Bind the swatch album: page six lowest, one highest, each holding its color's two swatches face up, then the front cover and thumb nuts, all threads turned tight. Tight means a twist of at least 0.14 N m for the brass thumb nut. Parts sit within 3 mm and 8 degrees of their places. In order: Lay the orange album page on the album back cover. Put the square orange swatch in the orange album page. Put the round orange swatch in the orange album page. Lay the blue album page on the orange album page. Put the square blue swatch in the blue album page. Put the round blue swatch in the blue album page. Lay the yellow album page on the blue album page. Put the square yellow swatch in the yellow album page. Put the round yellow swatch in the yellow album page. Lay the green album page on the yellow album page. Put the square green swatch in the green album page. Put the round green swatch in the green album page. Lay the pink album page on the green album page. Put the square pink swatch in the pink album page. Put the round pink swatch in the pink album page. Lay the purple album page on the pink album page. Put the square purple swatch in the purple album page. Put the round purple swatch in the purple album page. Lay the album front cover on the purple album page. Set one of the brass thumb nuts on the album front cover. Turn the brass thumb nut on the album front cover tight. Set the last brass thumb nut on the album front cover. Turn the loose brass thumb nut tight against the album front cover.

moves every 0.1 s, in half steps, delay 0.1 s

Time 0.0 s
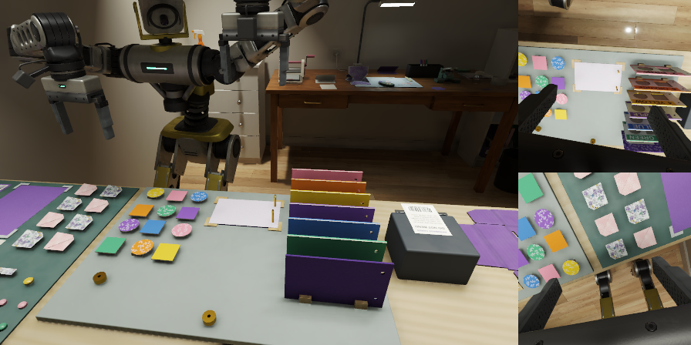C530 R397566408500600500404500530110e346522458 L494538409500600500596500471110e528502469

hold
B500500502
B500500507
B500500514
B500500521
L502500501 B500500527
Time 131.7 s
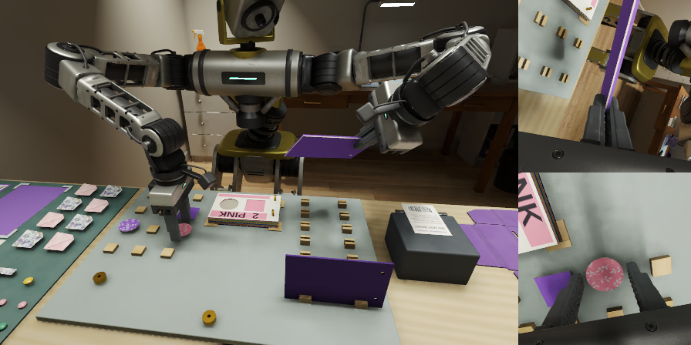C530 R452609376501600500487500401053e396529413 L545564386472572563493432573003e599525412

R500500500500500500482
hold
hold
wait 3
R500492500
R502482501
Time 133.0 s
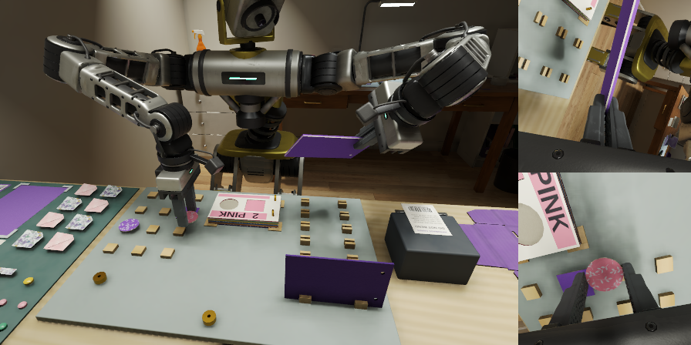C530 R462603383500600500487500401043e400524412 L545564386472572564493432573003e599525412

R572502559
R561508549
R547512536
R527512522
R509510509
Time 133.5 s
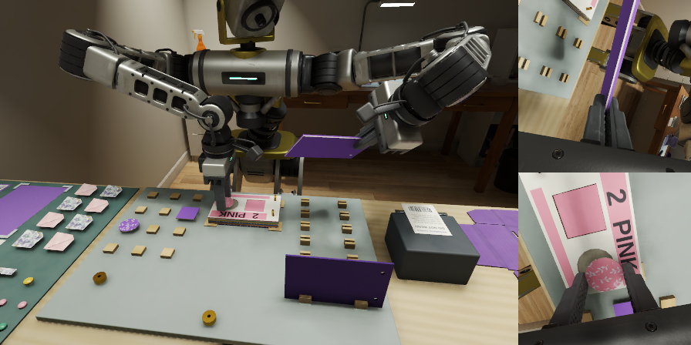C530 R476605395500600500488500401043e410523408 L545564386472572564493432573003e599525412

hold
R500502500
hold
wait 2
R500500500500500500510
R500500500500500500507
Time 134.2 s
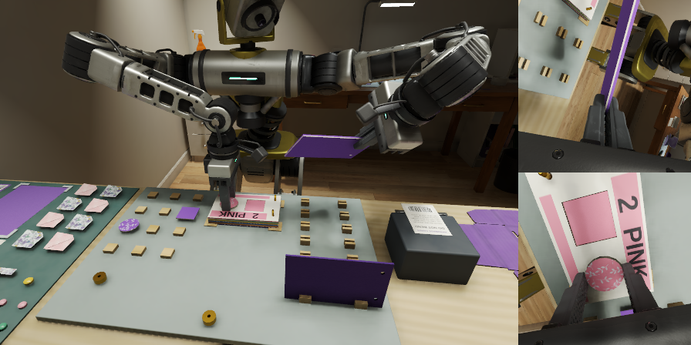C530 R476606395500600501488501401043e411524408 L545564386472572563493432573003e599525412

hold
hold
hold
hold
R500486500 L499500502512494503500e495498496
R500468500500498500540 L496500503526490506500
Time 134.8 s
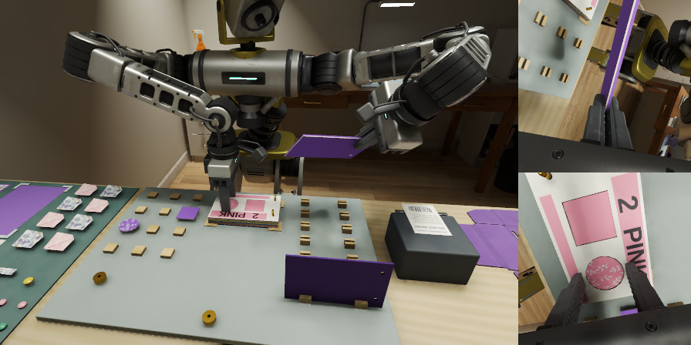C530 R477604395500600501488501401050e410523408 L545564386470569565493430571003e598525412

R499444502500488500540 L491500505531488508500
R501424503500478500540e490460517 L488500507529488509500
R500410504500470500520 L485498508529488509500
R500406504500466500500 L482500509530488508500
R500406504500462500500 L474500512530488508500
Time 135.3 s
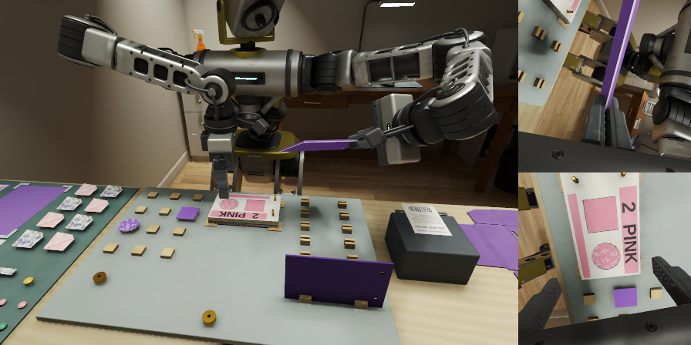C530 R476586396501600500506500400110e408514413 L542564388458548577492413549003e597528409

R502406505500462500500e498466519 L464498514529488509500
R504406506500462500500e502466519 L445498522529488509500
R509410509500462500500e509472513 L426500529530488508500
R533432514500462500500e533478500 L410498535531488508500
R560462522499462502500e555484491 L401498539531488510500e488524483
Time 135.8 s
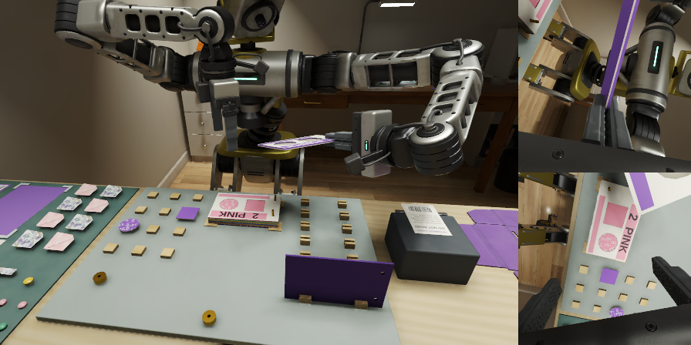C530 R478560398501600500542500409110e410506416 L527563394447521582495403522003e595532406

R568494524499468502500e562494485 L404502538529488509500
R561516520500476500500e554504484 L416504533528488507500
R540524513501486498500 L436504523516492503500
R520520505 L459504516
R508512502 L480502508
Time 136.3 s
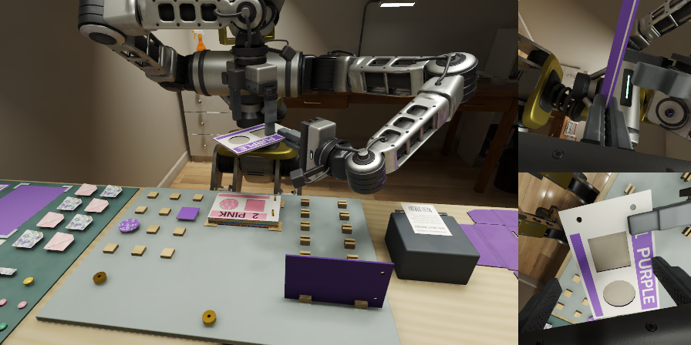C530 R493561403500600500562500421110e422507412 L505564403439500580499400500003e590537401

hold
hold
hold
hold
R499508502
R499516502
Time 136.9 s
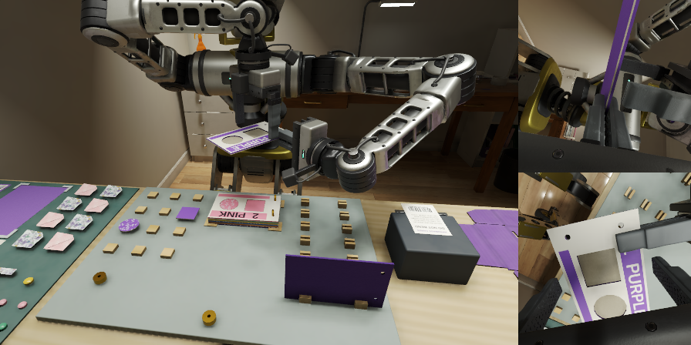C530 R494563403500600500561500421110e422507412 L504564404439501579499400500003e590537401

R500514500498502499500
R500508500
R500504500
R500502500
R500502500500500500476 L500500500502500501500
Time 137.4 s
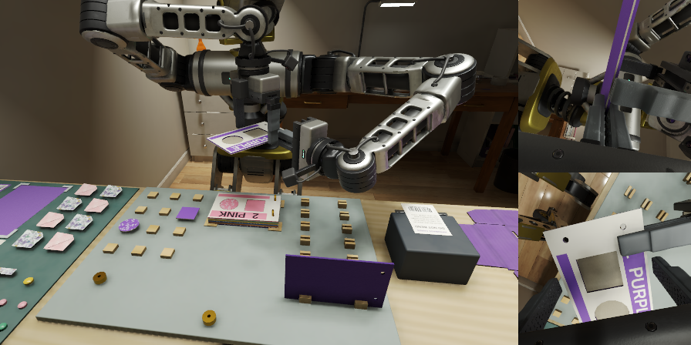C530 R494565403501600499561499420110e422508412 L504564404439501579499400500003e590537401

hold
hold
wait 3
L500500500500500500519
hold
hold
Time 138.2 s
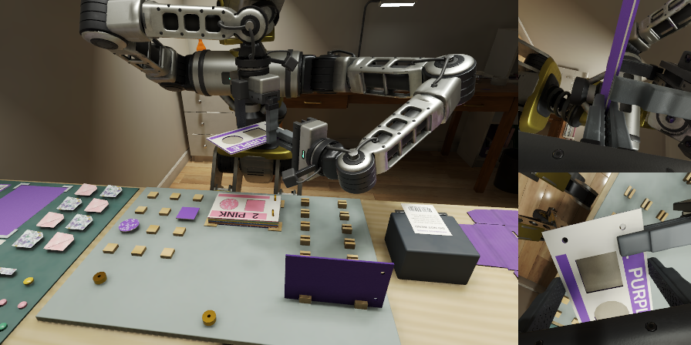C530 R494565403501600499561499421099e422508412 L504564404439500579500400500019e590537400

hold
R499498502 L514500480
R495498506 L541500446
R490510502500506500500 L554500442496502500500
R486528491500516500500 L551498467488504497500
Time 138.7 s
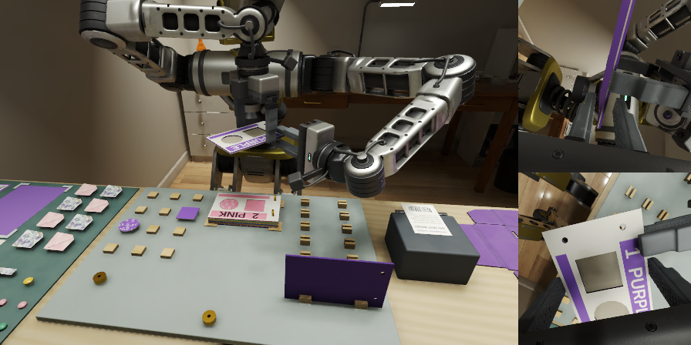C530 R493566404501600499559499419099e420508412 L511564395439501580500400501022e590538400

R483546481500524500500e487512496 L548496487480508495500
R480560473500532500500e486516493 L548498492472512493500
R477568469500538500500e486524491 L549500490467514491500
R480572468500538500500e490528489 L550500488465514490500
R493572472500538500500e504528487 L552498489465514490500
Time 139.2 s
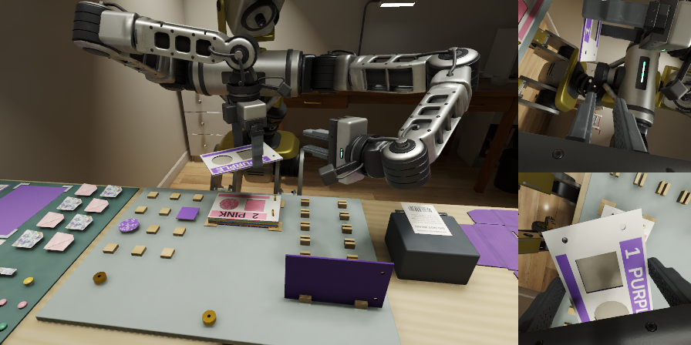C530 R487581397500600500535499406099e417514410 L523564392448524582495403524022e593533404

R513572477500538500500e524528483 L552498489465514490500
R523568484500538500500e535526483 L552500489465514490500
R520558490500538500500 L551500487467514491500
R513542495500534500500 L548500487467514491500
R505524498500530500500 L544500488465514490500
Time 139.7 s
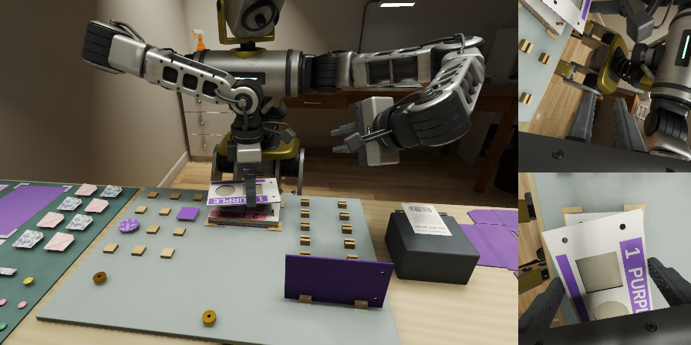C530 R491599393500600500500500400099e424521406 L537564388461554575492417556022e597528409

R500512500500520500500 L536500489469514492500
R500504500 L526500492477510493500
L515500496487506496500
R500500500500500500500 L505500498e500490504
hold
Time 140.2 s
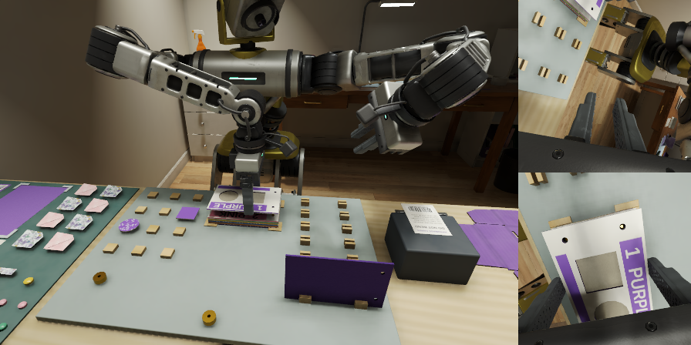C530 R491601392500600500487500401099e425521405 L545564386472572564493432573022e599526412

L498500499500500500500
R500498500
hold
hold
R500498500
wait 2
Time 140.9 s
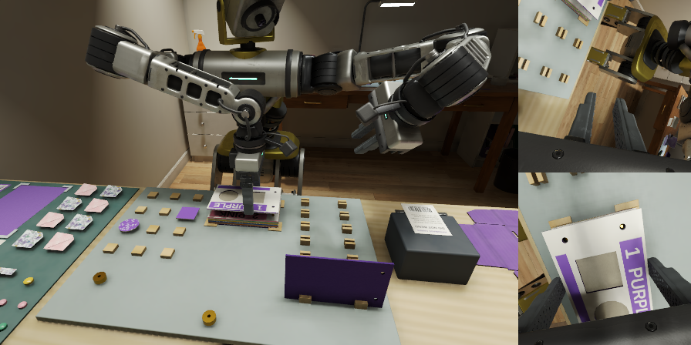C530 R491601392500600500487500401099e424521405 L545564386472572564493432573022e599526412

hold
R500506500
R500512500
R500518500
R500520500
R500516500
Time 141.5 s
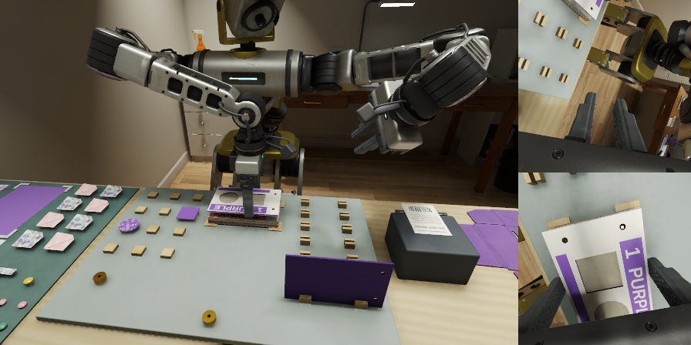C530 R491604392500600500488500401099e425523405 L545564386472572564493432573022e599526412

R500510500
hold
hold
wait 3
R500500500500500500510
R500500500500500500509
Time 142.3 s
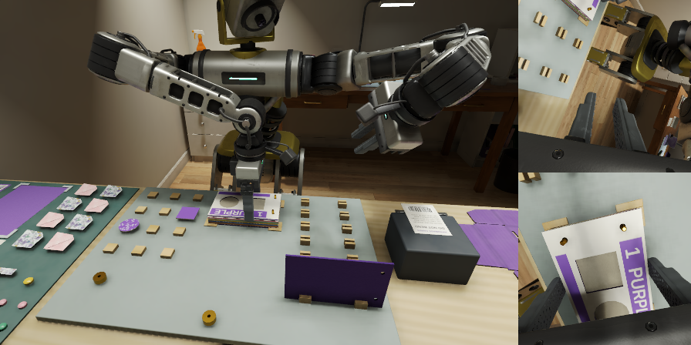C530 R491606392500600500488500401099e425524405 L545564386472572564493432573022e599526412

hold
hold
R500494500 L499504488496502498500
R500486500 L495510464488504497500
R489482499 L492516438480508495500
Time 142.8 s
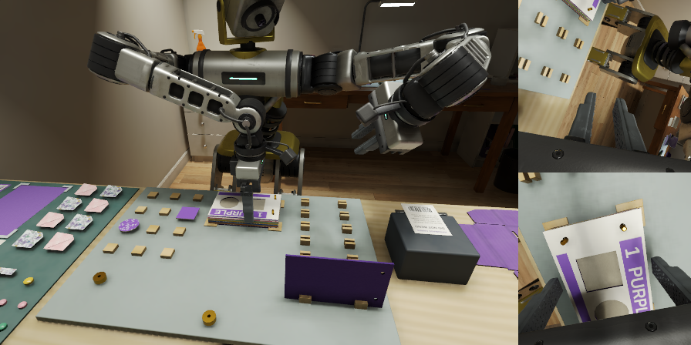C530 R491605393500600500487500401108e425523405 L545564384473573562493434575022e597525410

R474484499e476482508 L490522418475510492500
R453490497 L488524408469512490500
R428496497 L488524404467512491500
R416502495500500500460 L487526403467514491500
R413504496500500500460e425496526 L487526403467514491500e447492466
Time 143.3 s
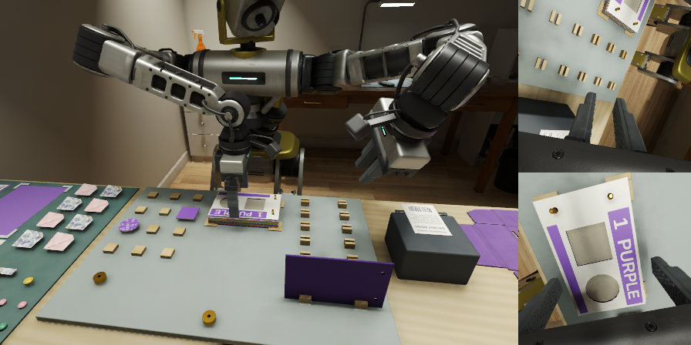C530 R476602392500600500487500401107e411521409 L541571358486590541499459591022e583523399

R413506496500500500460e428496530 L489524402466512493500e448492471
R416506495500500500475e431500533 L489522402466512493500
R424510497 L490528409467514491500
R439518498 L491536425467514491500
R461522499 L496538447469510492500
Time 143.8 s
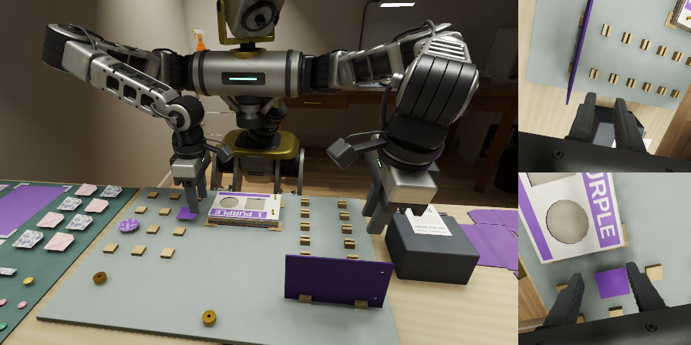C530 R456604391501600500487500401052e393522417 L538578335495599516508485599022e571524392

R481518498 L500534471477508493500
R494512499 L501522489485506495500
hold
L500502500
hold
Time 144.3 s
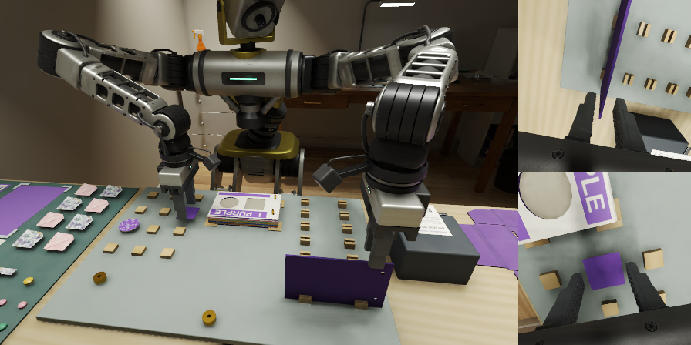C530 R452608391500600500488500401052e391523418 L538584329500600500513500599022e572524392

hold
hold
R500504500 L500512500
R500510500 L499524502
R500510500 L501534503
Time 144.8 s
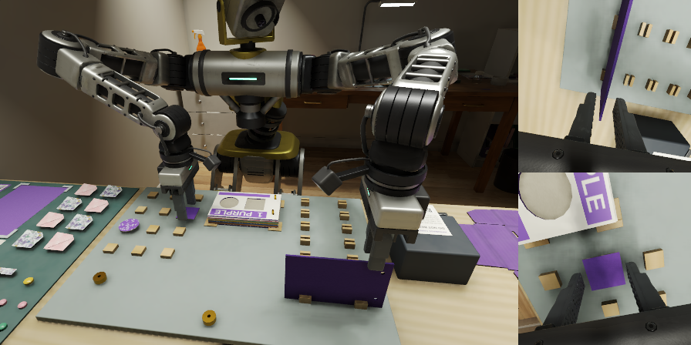C530 R452609391500600500488500401052e392524417 L538586330500600500513500599022e573525392

R500506500 L502536501
L500530500
L500520500
L500510500
hold
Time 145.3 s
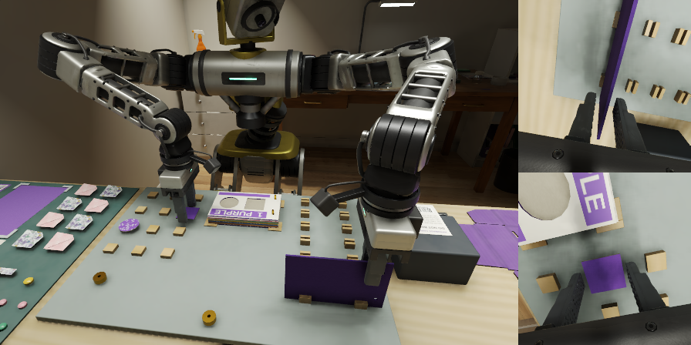C530 R452609391500600500487500401052e392524417 L538593330500600500513500599022e573528391

hold
R500500500500500500484 L500500500500500500478
hold
hold
hold
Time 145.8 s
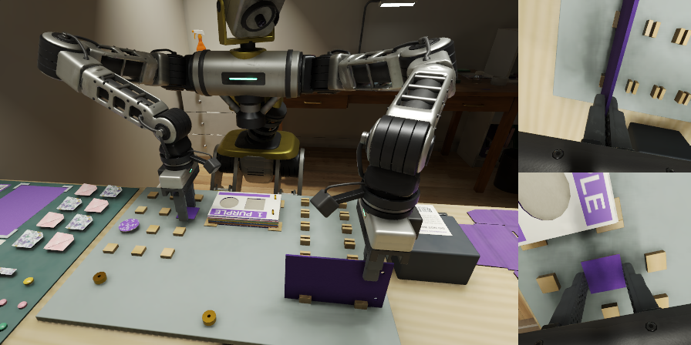C530 R452609391500600500487500401043e392524417 L538593330500600500513500599002e573528391

hold
R500500500500500500492
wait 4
R500502500
hold
hold
R500492500 L500494500
R503482499 L500486500
R511470501 L500478500
R525464503 L500470500
R554472503e543478480 L500456500
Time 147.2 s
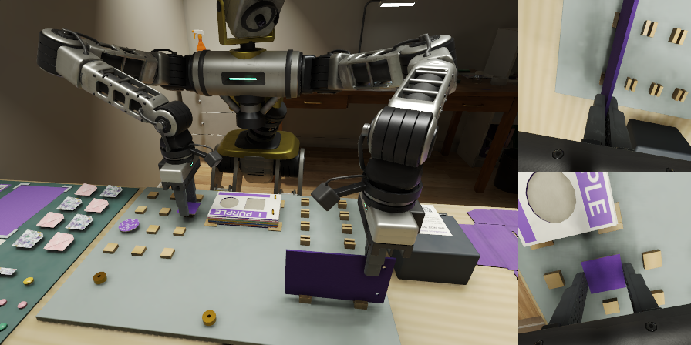C530 R455603391500600500488500401043e393522417 L538589330500600500513500599002e573527392

R580486505e566482467 L500442500
R592496506 L500426500
R594502507 L500418500
R594502507 L498424499
R590502507e582504477 L500442500
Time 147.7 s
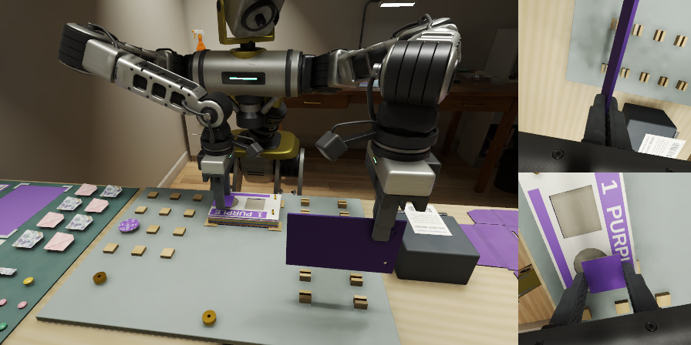C530 R482602393500600500487500401043e414521408 L538568330500600500513500599002e571519393

R575508505 L500468500
R558512503
R532512502
R511510501 L500500500
hold
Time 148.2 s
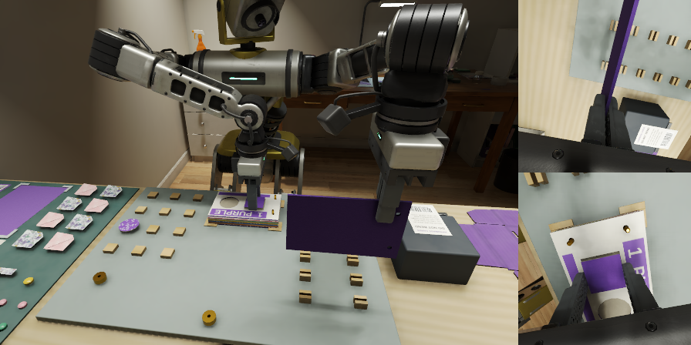C530 R492604393500600500487500401043e426523405 L538565330500600500513499599002e570518393

R500502500
hold
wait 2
R500500500500500500510
R500500500500500500507
hold
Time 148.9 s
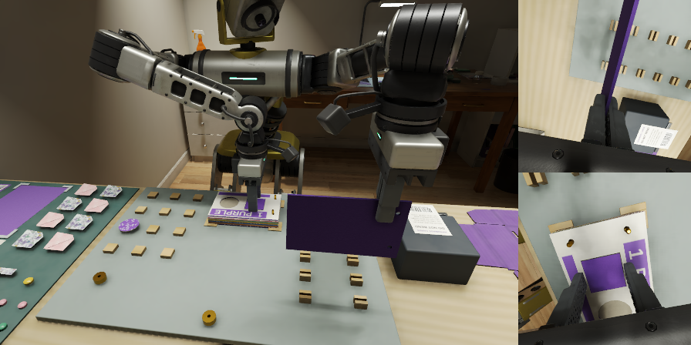C530 R492605393500600500487500401050e426523405 L538565330500600500513500599002e570518393

hold
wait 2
R500490500
R496482498500500500503 L500500504502498501500
R478484496 L502500523511496505500
R453488491 L505500549521492508500e518496509
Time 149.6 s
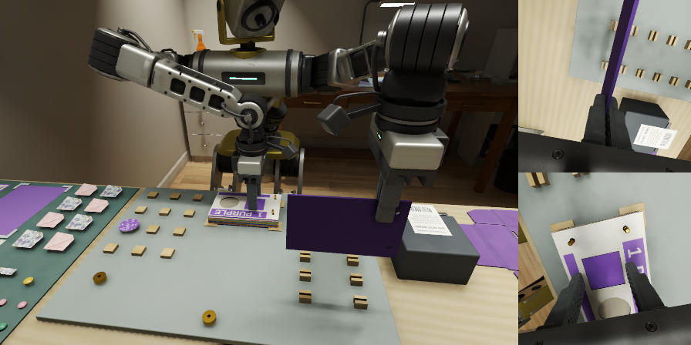C530 R490602393500600500487500401053e424522405 L538565332499600504512496599002e571518394

R425494486e435490516 L509500578530488508500
R404500483e418492523 L512498596535486510500
R396504481e413498529 L514498606537486511500
R395504479e416504533 L513496608537486511500
R397504480e418508536 L514496606536486508500
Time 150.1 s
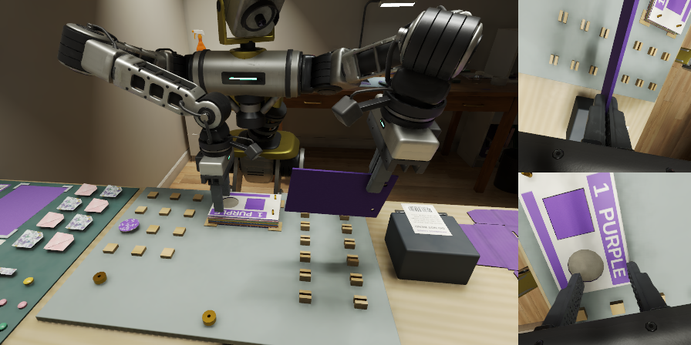C530 R468602389501600500487500401053e402521412 L541565354489595530502470595002e584519401

R396504481e425504542 L512496605536486508500
R394504480 L512496601537486511500
R395502479 L511496594537488511500
R396504481 L507494574533488509500
R398506482 L505494551528490507500
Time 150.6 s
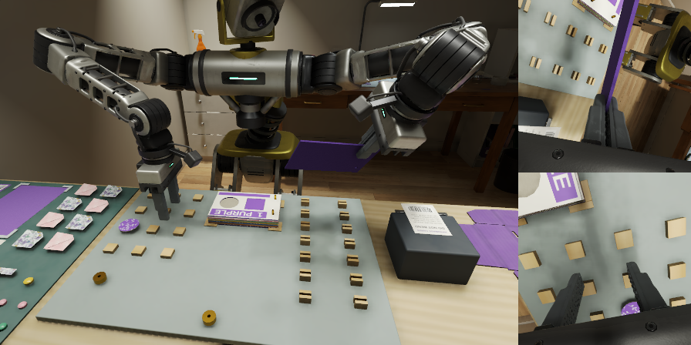C530 R439603384501600500488500401053e382524425 L544564381476579557495440580002e597525411

R413514483e463512536 L503498526518494504500
R435520487 L501500507
R464520492
R486516498
R498508499
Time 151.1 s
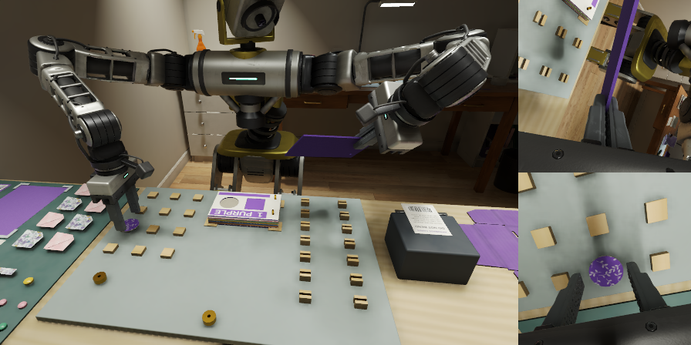C530 R421607381501600500488500401053e376527431 L545564386472572564493432573002e599526412

R500504500
hold
hold
R500504500
R500510500
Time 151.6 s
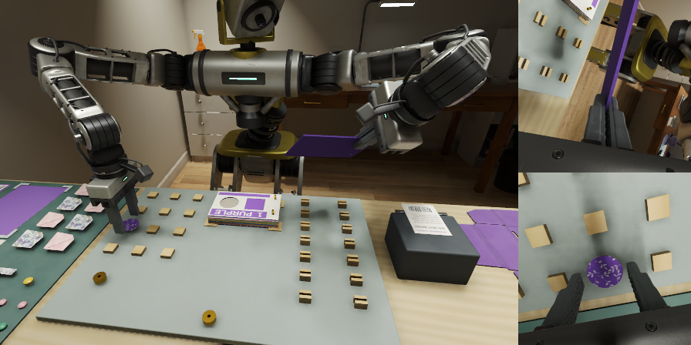C530 R421608381500600500487500401053e376528431 L545564386472572564493432573002e599526412

R500510500
hold
R500502500
R500502500500500500482
hold
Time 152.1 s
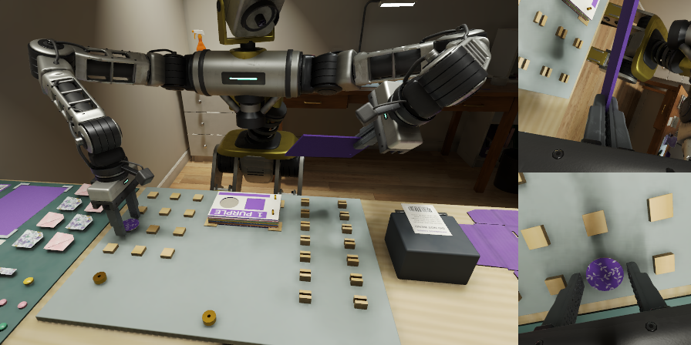C530 R421610381500600500488500401053e376528431 L545564386472572564493432573002e599526412

hold
hold
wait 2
R500490500
R503480499
R513468504
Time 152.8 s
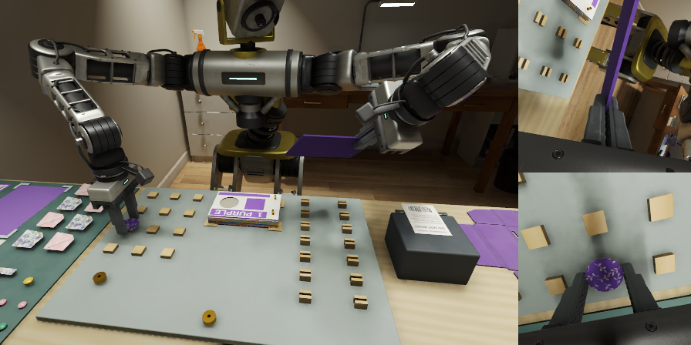C530 R421608381500600500487500401043e376528431 L545564386472572564493432573002e599526412

R529462509
R561470516e528474478
R589488523
R600498528
R602502529
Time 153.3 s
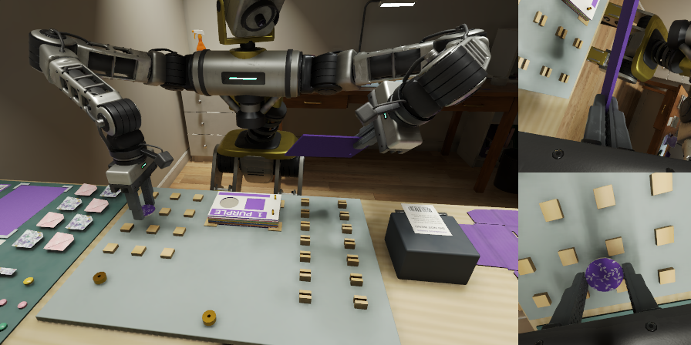C530 R436602385500600500487500401043e383522424 L545564386472572564493432573002e599526412

R602502529e564486453
R602502529
R602500527
R600502528
R585506523e570496469
